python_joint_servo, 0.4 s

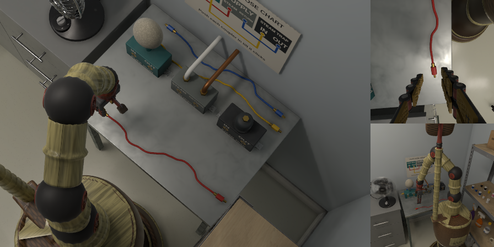R joints -38 6 40 111 15 21 -70, 353 288 946, -2 10 -99, -100 -8 1, 40. Torso joints 311. Camera 88 -275 2681, 23 18 -96, 73 -69 5
arm.servo_j([-0.667, 0.107, 0.705, 1.930, 0.258, 0.360, -1.222])
arm.gripper.move(0.040)
torso.move(0.311)

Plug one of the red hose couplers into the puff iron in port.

arm.servo_j([-0.685, 0.167, 0.788, 1.860, 0.371, 0.283, -1.355])
